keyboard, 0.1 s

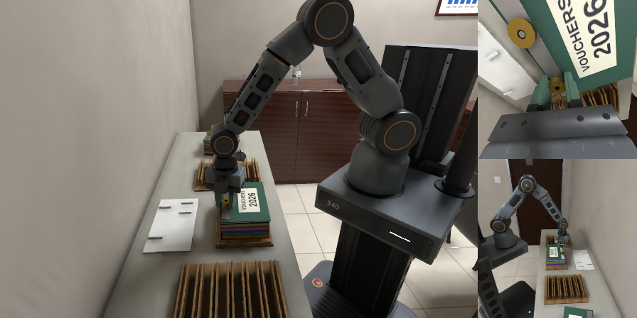R -40 462 627, 0 100 0, 97 0 -25, 25. Base. Camera 569, 0 46 89, 100 1 0

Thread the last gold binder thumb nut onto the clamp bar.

> f1 x25
